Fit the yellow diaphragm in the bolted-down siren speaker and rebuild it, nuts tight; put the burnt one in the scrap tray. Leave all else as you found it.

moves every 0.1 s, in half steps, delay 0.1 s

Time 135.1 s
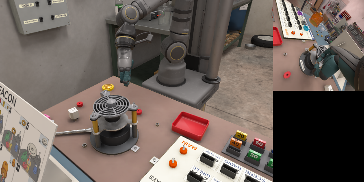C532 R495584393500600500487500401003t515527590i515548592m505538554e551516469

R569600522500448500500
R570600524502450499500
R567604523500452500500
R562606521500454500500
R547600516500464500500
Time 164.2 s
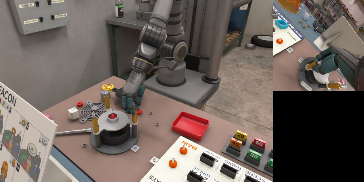C532 R499590368500600500436500423008t513528604i520549605m506548605e536517461

R500454500
R500448500
R500446500
R498444501
R498444501
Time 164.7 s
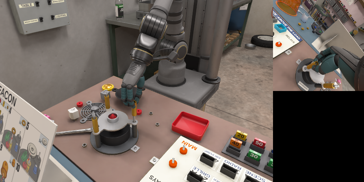C532 R499582368500600500436500423008t513528604i520549605m506548605e538517462

R498444501
R498444501
R501448497t501509497i499495498
R509464481t501510497m499495498
R521486462i498494498
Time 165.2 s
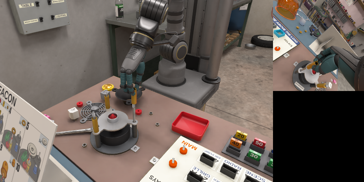C532 R499572368500600500436500423008t513528604i520549605m506547605e539516464

R531524442
R539558430e449518448
R535594436e447522445
R528618450
R519634468
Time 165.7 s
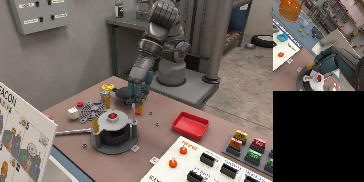C532 R505577358500600501436501423008t513528604i520549605m505547605e532519457

R513638481
R509622490
R505602496
R502572499
R501548502t500508498i500495498m500497499
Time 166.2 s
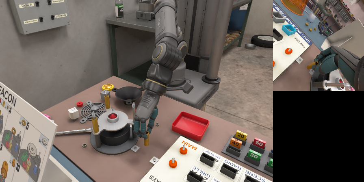C532 R507601354500600500436500423008t513528604i519549605m505547605e527523448

R498526501t500507498i500496498
hold
Ri499496499
R498500501
hold
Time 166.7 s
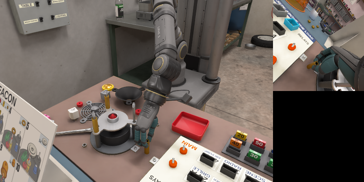C532 R507607354500600500436500423008t513528604i520549605m505547605e526524445

hold
Rt500504499i500498499m500498499
Rt500501500i500500499m500499500
Rt500499500i500501500m500501500
Rt500498500i500502500m500502500
Rt500498500i500503501m500503500
